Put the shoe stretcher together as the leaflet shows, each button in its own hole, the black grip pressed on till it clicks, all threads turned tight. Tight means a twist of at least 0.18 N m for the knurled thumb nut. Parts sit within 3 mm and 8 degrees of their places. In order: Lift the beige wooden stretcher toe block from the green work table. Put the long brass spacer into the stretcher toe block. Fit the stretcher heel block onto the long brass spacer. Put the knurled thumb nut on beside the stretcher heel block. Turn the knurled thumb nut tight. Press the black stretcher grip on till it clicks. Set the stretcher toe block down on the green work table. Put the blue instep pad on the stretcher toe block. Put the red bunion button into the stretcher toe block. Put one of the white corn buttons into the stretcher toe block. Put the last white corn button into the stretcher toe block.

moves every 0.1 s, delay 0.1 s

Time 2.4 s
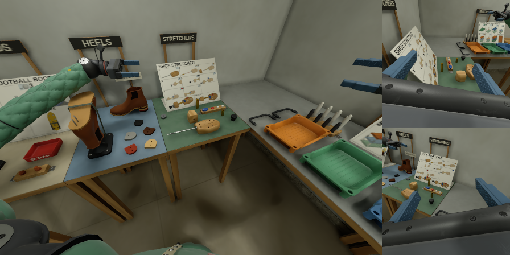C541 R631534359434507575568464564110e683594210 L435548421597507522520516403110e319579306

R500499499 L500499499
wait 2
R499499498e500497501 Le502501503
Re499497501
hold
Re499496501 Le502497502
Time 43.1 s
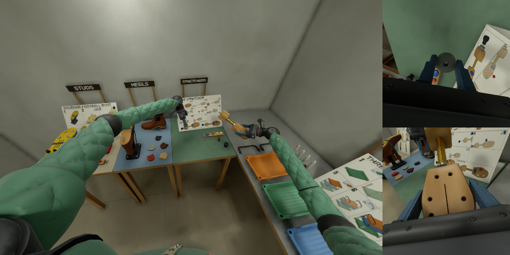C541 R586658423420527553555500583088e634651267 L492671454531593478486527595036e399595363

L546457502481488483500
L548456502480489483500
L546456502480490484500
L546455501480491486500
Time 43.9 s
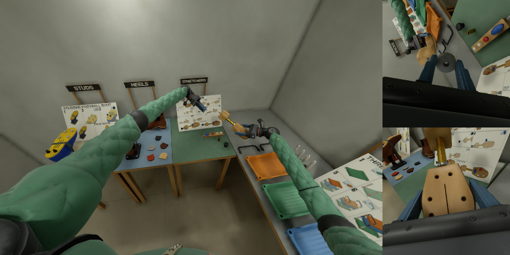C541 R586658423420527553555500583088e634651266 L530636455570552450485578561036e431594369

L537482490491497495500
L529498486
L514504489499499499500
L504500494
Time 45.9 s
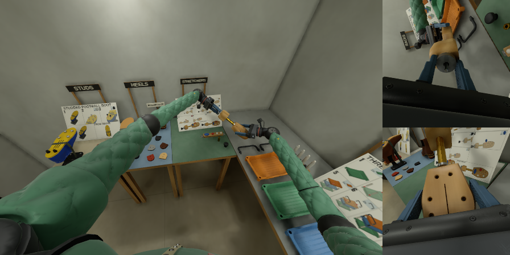C541 R586658423420527553555500583088e633651266 L554637445574542447491583554036e444599367

L499498498542523472500
L499499497544524471500
L499498497545525470500
L499498497544525470500
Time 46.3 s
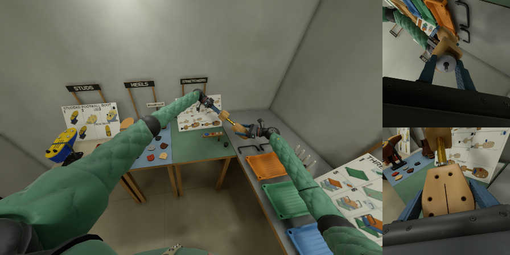C541 R585658423420527553555500583088e633651266 L554637446574542448546525585036e445601366

L499498498543524471500
L499498497544524471500
L499497497544525471500
L499498498543525471500
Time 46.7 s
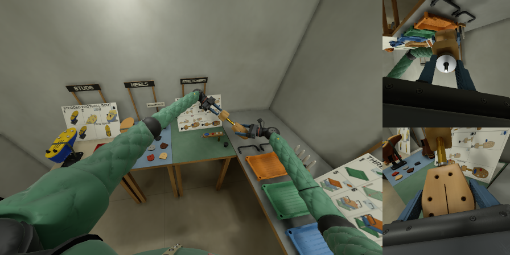C541 R585658423420527553555500584088e633651266 L554637446574543448567454558036e445602365

L499498498544525470500
L499498497544525470500
L499498497543524471500
L499498497543524471500
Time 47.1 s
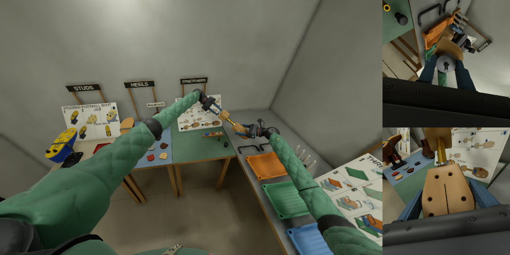C541 R585658423420527553555500584088e633651266 L554637446574542448551414502036e447603365

L499498498544525470500
L499498498544525470500
L499498498544524471500
L498498497544524470500
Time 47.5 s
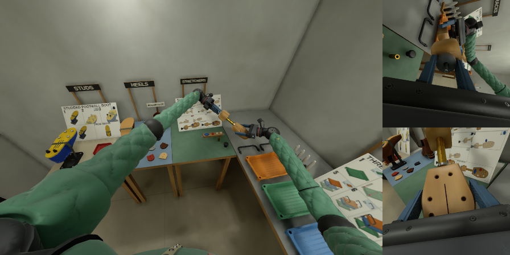C541 R586658423420527553555500583088e633651266 L554637446574542448495426433036e448605364

L498497497543524471500
L499497498544525471500
L499498498543525471500
L499498498544525470500
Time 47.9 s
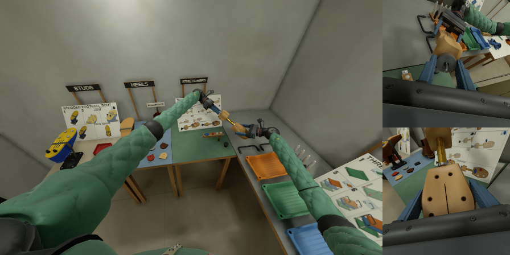C541 R585658423420527553555500583088e634651266 L554637446574542448448488416036e449606364

L499498497543524471500
L499498497544525471500
L499498497544525471500
L499498498543525471500
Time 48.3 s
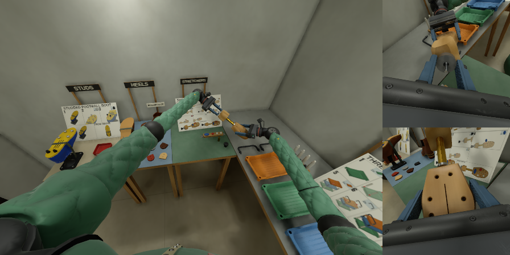C541 R585658423420527553555500583088e633651266 L554637446574542448433550445036e449607363

L499498498543525471500
L499498497532519479500
L498498497515509490500
L498498498
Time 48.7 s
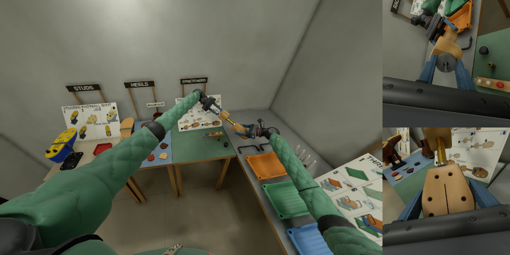C541 R585658423420527553555500583088e633651266 L554637445574542447450586498036e450607363

hold
hold
L499498497501499500511
hold
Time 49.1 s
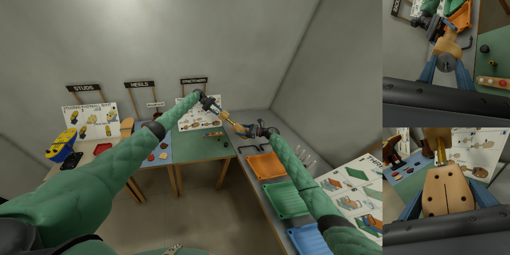C541 R585658423420527553555500583088e633651266 L554637446574542447450587498036e450607363

L498498498500500500500
hold
L499498498500500501500
L498498498488493509500
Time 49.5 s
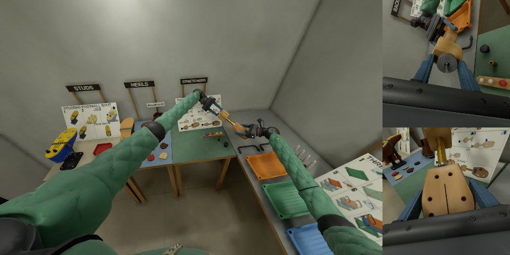C541 R585658423420528553555500583088e633651267 L554637445574542447450587498047e450607363

L498498498472484519500e520489503
L498497498461478526500
L499498497458476528500
L498497499456475529500
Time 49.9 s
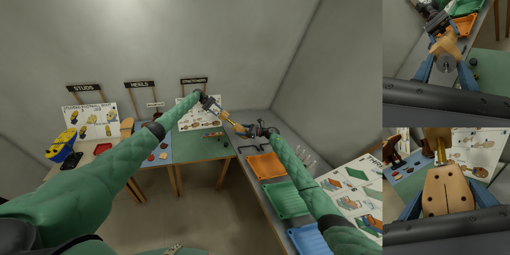C541 R585658423420528553555500583088e633651267 L554637445574542447433553449047e450607363

L498498499456475529500
L499498498458476528500
L499498497457476528500
L499498498457476528500
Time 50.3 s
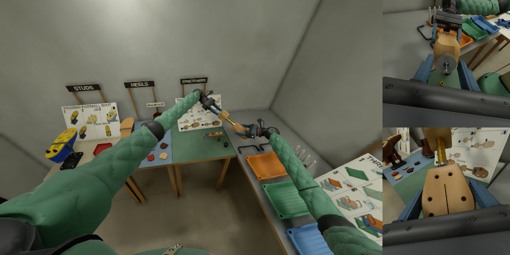C541 R585658423420528553555500583088e633651267 L554637445574542448449483415047e449606363

L499498498456476529500e512477507
L498497498456475530500e508472511
L496496500455474531500
L497497499455474530500
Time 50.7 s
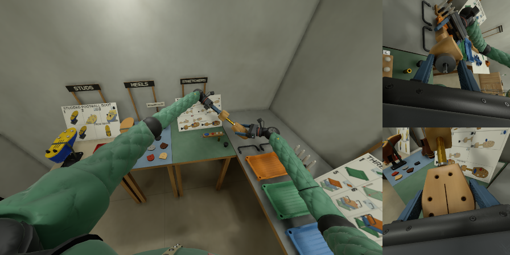C541 R585658423420527553555500583088e633651267 L554637446574542448500422437047e445601366

L499498497456475529500
L499498498456475530500
L498498498455475530500
L498498498455475529500
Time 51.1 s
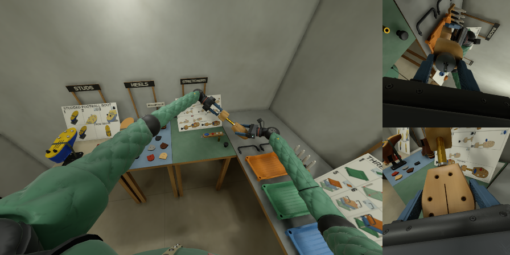C541 R585658423420528553555500583088e633651267 L554637445574542448545411491047e445599367

L498498498455475530500
L499497498455475530500
L498497498456475530500
L498498498456475530500
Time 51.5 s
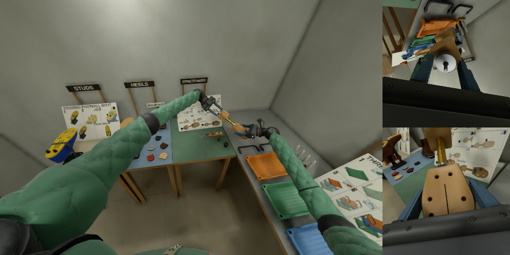C541 R585658423420528553555500583088e633651266 L554637445574542448567454558047e444597367

L499498498455475530500
L499498498455475530500
L499497498461478526460
L498497498476487516460
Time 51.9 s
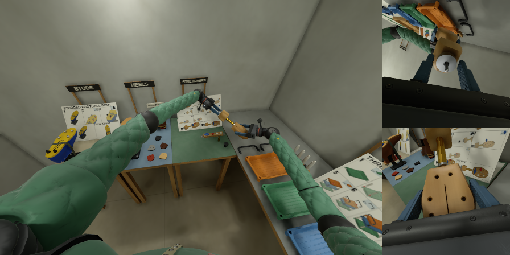C541 R585658423420527553555500583088e633651266 L554637446574542448540534585047e443594369

L498498497492496505460
hold
L498499498500500500500
hold
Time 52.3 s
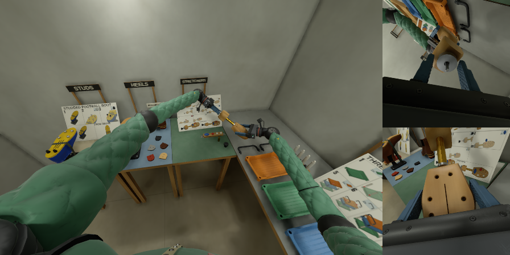C541 R585658423420528553555500583088e633651267 L554637445574542447536542583047e443594369

L499498498500500500460
hold
L499498497506503496500
L498498497521511486500
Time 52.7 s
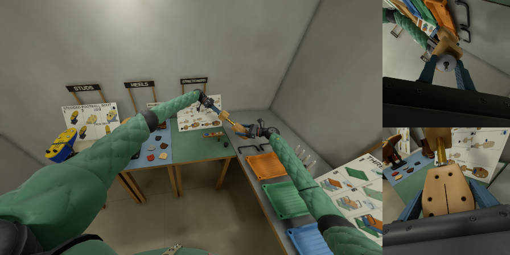C541 R585658423420527553555500583088e633651266 L554637445574542447536542583036e443594369

L498498498535519477500
L499498498542523472500
L499497498543524471500
L499498498544525470500
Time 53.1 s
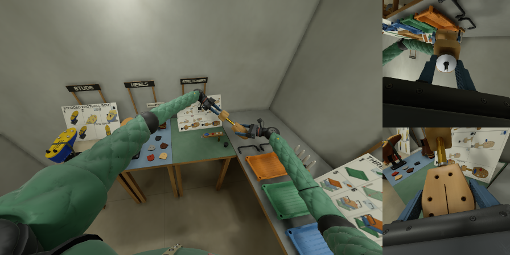C541 R586658423420527553555500583088e633651266 L554637445574542448563485577036e443595368

L499498498544524471500
L498498497543524471500
L498498498543524471500
L498497498544525470500
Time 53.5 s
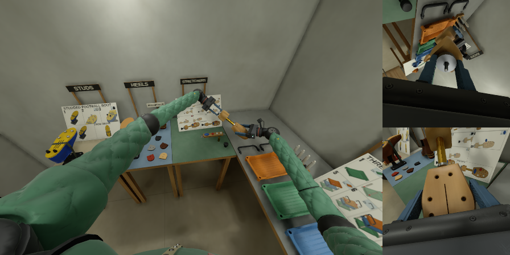C541 R585658423420527553555500583088e633651266 L554637445574542448561424525036e444598367

L499497498543524471500
L499498498543524471500
L499498498543524471500
L498498498543524471500
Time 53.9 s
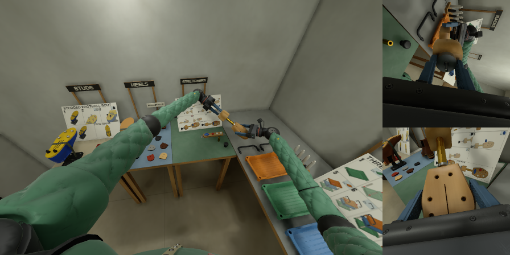C541 R585658423420527553556500583088e633651266 L554637446574542448514414450036e445600366

L498498498543524471500
L498497498543524471500
L499497498544525470500
L499497498543525471500
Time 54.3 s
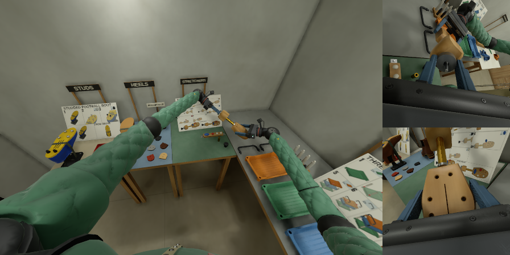C541 R585658423420527553555500583088e633651266 L554637446574542448462463415036e446602365

L499497497543525471500
L498497497543525471500
L498498498543524471500
L498498498543525471500
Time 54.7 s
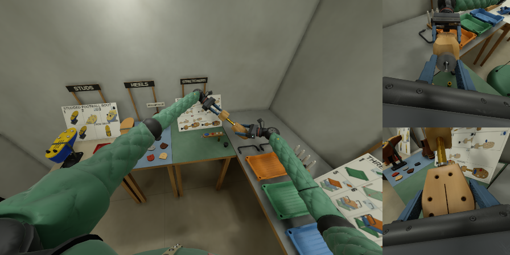C541 R585658423420527553555500583088e633651266 L554637446574542448434535434036e446604365

L498498498543525471500
L498497497543524472500e527496501
L498498498541523473500
L498498498527516482500
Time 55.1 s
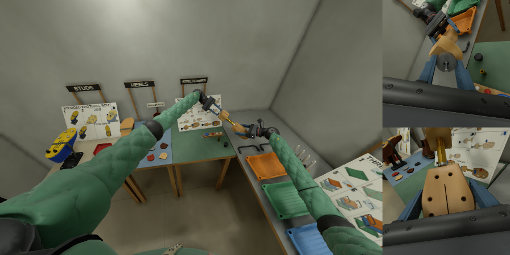C541 R585659423420527553555500584088e633651267 L554637445574542448447584492036e448606363

hold
hold
hold
L498497498500500500511
hold
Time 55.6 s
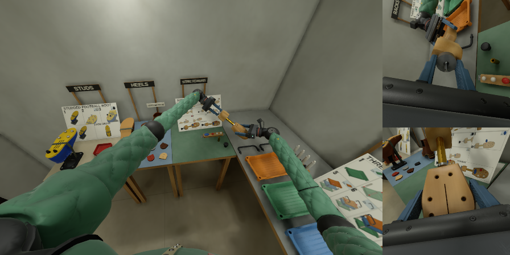C541 R585659423420527553555500584088e633651267 L554637446574542447452588503036e449606363

hold
hold
L499498497491495506500
L499498498475486517500
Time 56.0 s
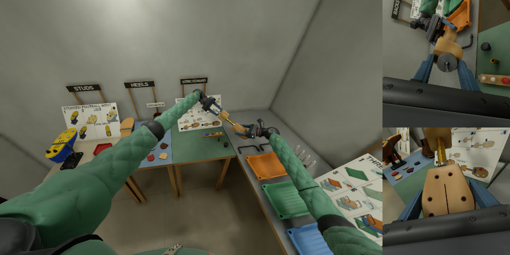C541 R585659423420528553555500583088e633651267 L554637446574542447452588502047e449606363

L498498498462479526500
L498498498457476529500e511479508
L498498498457476528500
L497496500457475529500
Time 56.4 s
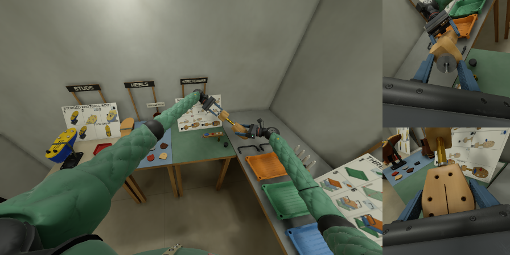C541 R585658423420527553555500583088e633651267 L554637445574542447432551447047e446602365

L498497498458476529500
L499497498458476529500
L499498498457475529500
L499498498456475529500
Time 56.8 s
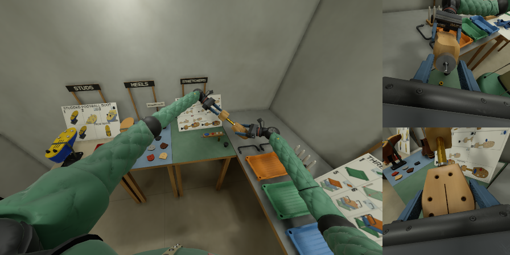C541 R585658423420527553555500583088e634651267 L554637445574542447450481415047e445600366

L498498498457476529500
L498497498457476528500
L498498498457475529500
L498498498457475529500
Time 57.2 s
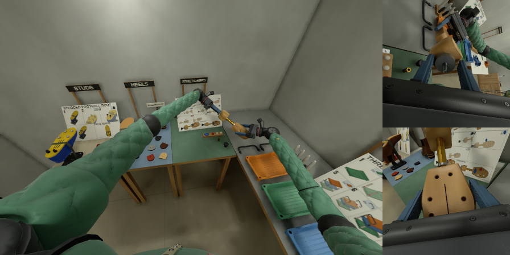C541 R585658423420527553555500583088e633651267 L554637445574542447492427432047e445599367

L498497498457476529500
L498497498457476528500
L499498498458476528500
L498498498457476529500
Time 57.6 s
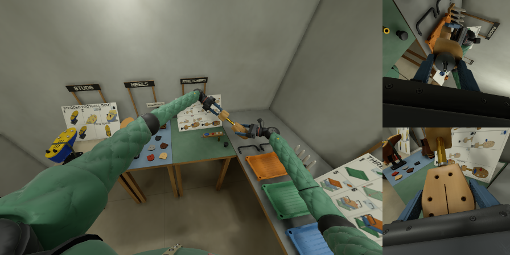C541 R585658423420528553555500583088e634651267 L554637445574542447544411490047e444597367

L499498498457476529500
L499498498457476528500
L499498498457476529500
L498497498457476529500
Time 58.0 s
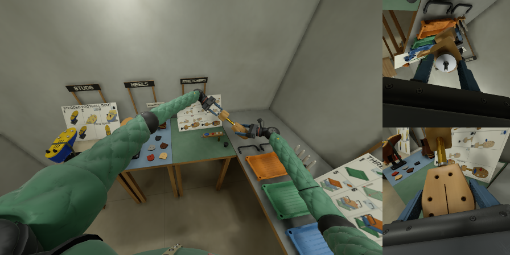C541 R585658423420527553555500583088e634651267 L554637445574542448567458561047e443595368

L498497498456476530500
L498499498456475529500
L499498498463479524460
L498498498480489513460
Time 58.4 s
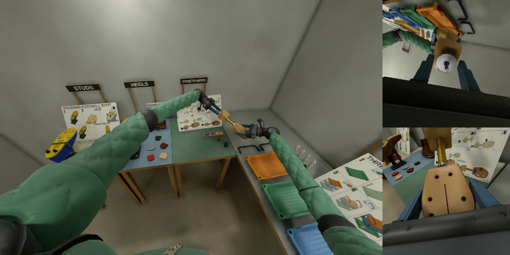C541 R585658423420527553555500583088e634651267 L554637445574542448543530585047e442592369

L498497498493497505460
L498498498500500501460
L498498498501500500490
L498498498500500500490
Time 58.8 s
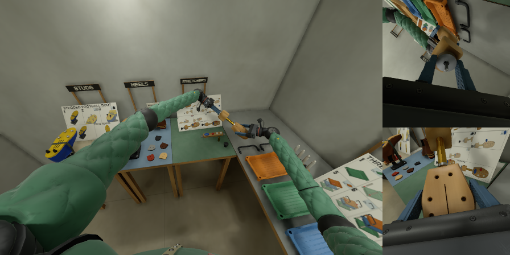C541 R585658423420527553555500583088e633651267 L554637445574542447535542583036e442592369

L498498498508505494490
L499498498526514483500
L499498497539521474500
L498498497544524471500
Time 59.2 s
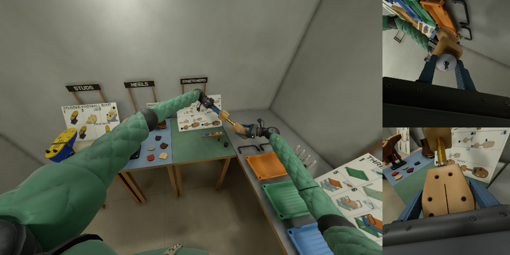C541 R585658423420527553555500583088e634651266 L554637445574542447551517585036e442593369

L498498498544524471500
L498498498544524471500
L499498498544525470500
L499498498543525471500
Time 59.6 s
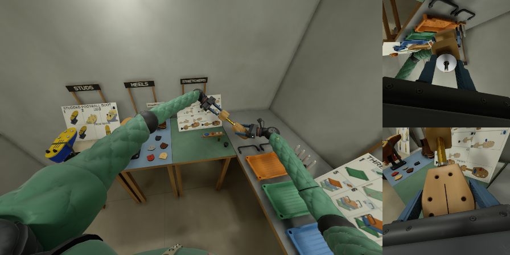C541 R585658423420527553555500583088e634651266 L554637445574542448567447552036e443596368

L499497498544525470500
L498498498544524471500
L498498498544524470500
L498498498543524471500
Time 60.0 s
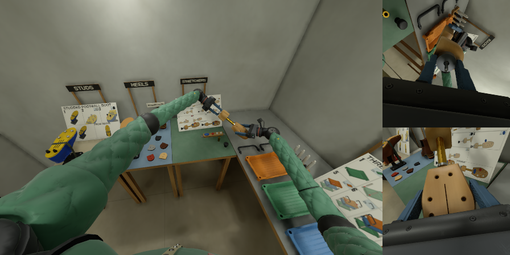C541 R585658423420527554556500583088e633651266 L554637445574542448541410486036e444598367

L499497498544525471500
L499497498544524471500
L498497498543524471500
L498498498543525471500
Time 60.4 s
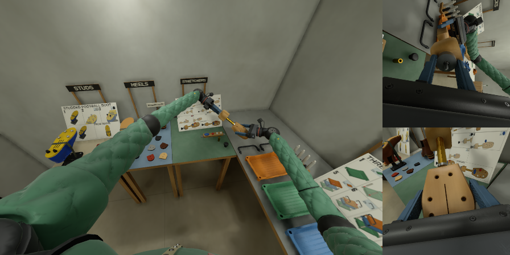C541 R586658423420527554556500583088e633651266 L554637445574543448496425434036e444600366

L498497498543525471500
L498498498543525471500
L498497498543525470500
L498497498544525470500
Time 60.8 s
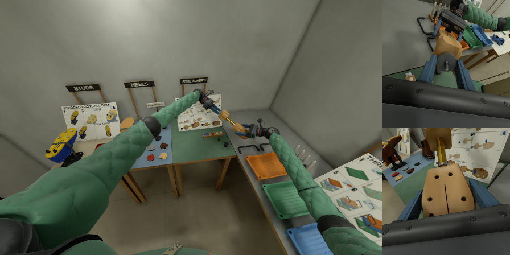C541 R585658423420527553555500583088e633651266 L554637445574543448449485415036e445602366

L499497498543525471500
L498497498544525471500
L498497497543525471500
L498498498543525471500
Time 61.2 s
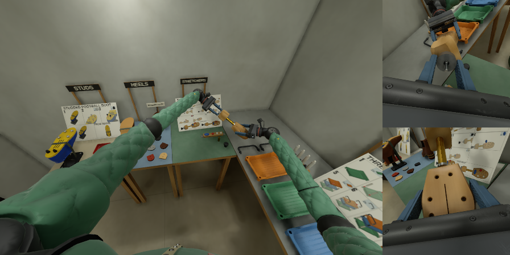C541 R585658423419526553555500584088e633651267 L554637445574542448435563458036e446604365

L498497498537521476500e528496499
L498498498522512486500
hold
hold
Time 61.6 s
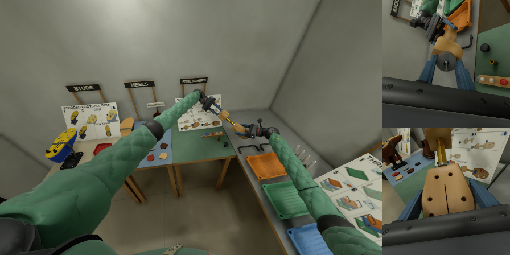C541 R585658423419527553555500584088e633651267 L554637445574542448453588503036e448606363

L498497498
hold
L498497498500500500510
hold
hold
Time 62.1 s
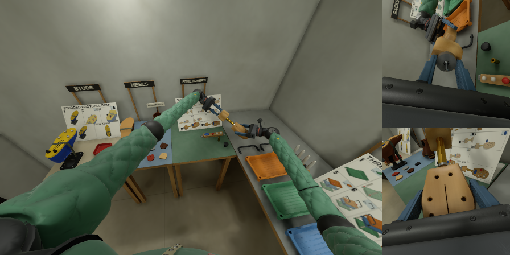C541 R585658423420527553555500583088e633651267 L554637445574542448453588503046e448606364

hold
L499498498499500501500
L499498498486493509500
L499498498470483520500
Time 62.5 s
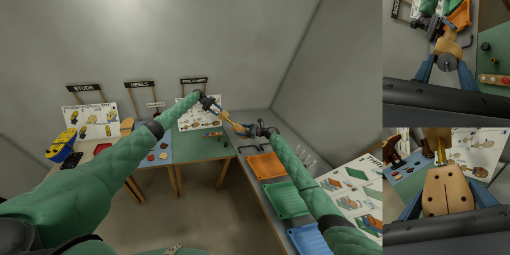C541 R585658423420528553555500583088e634651267 L554637446574542448452588503046e449606364

L498498498460477527500
L498497498457475529500
L498497498457476529500
L498498498456476529500
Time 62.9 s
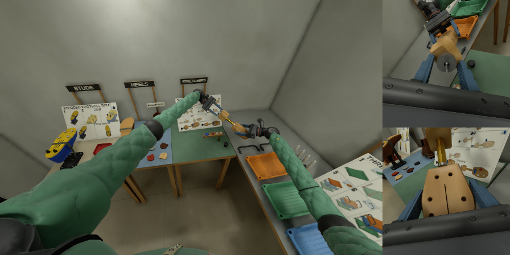C541 R585658423420528553555500583088e633651267 L554637445574542448433555450046e448605364

L498498498457476528500
L498498498457476528500
L498498498457475529500
L499498498457476529500
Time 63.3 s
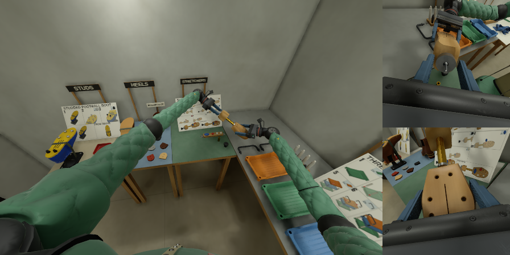C541 R585658423420527553555500583088e633651267 L554637445574542447449484416046e447603365

L498498498457476529500
L499497498457476529500
L498498498456475530500
L499497498456475529500
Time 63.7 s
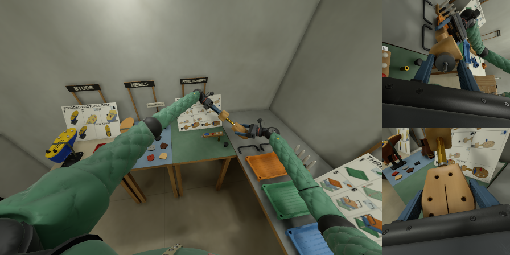C541 R585658423420527553555500583088e633651267 L554637445574542447496425434046e446602366

L499497498458476528500
L498498498458476528500
L498498498457476529500
L498498498457476529500
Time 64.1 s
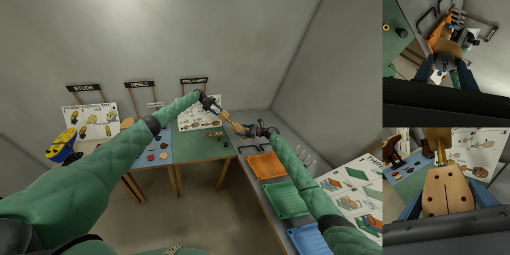C541 R585658423420527553555500583088e633651267 L554637445574542448547412495046e445600366

L499497498457476529500
L498498498457476529500
L498498498456476529500
L498498498457476529500
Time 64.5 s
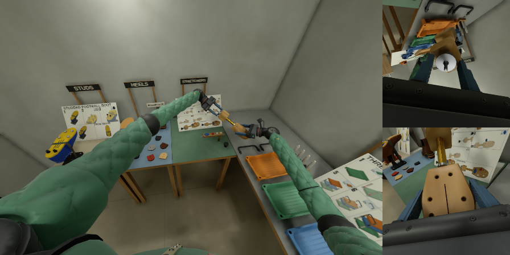C541 R585658423420527553555500583088e633651267 L554637445574542447567463564046e444597367

L498498498457476529500
L498498498457476529460
L499498498468482521460
L499497498485491510460
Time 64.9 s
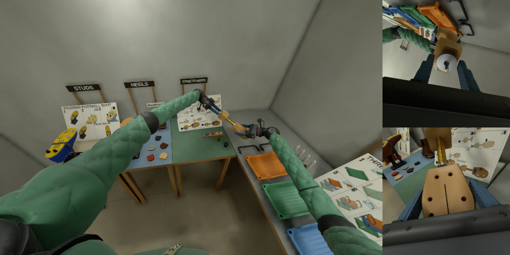C541 R585658423420528553555500583088e634651267 L554637445574542447541534585041e443595368

L499497498496497503463
L498497498500500500500
L498498498511506492500
L499498498528515481500
